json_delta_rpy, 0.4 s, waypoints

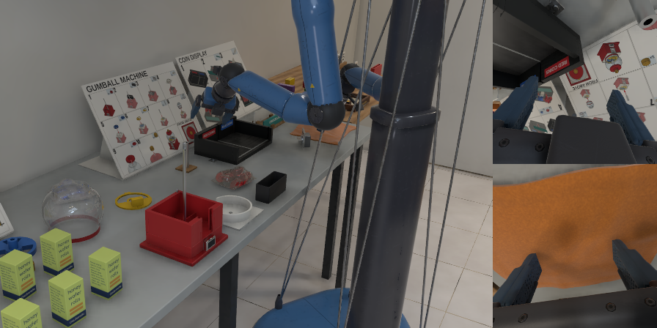R 501 -245 806, 28 19 -94, -57 82 0, 94. L 426 288 932, 66 -1 -75, 28 93 24, 94. Base. Camera -1124 1066 1508, 79 -47 -39, -50 -87 4

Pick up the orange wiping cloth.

{"right": {"position": {"x": 2.6, "y": 1.5, "z": -8.4}, "rotation": {"roll": 0.0, "pitch": -0.1, "yaw": 0.0}, "grip": 0.89}, "left": {"position": {"x": 0.0, "y": 0.1, "z": -0.1}}}
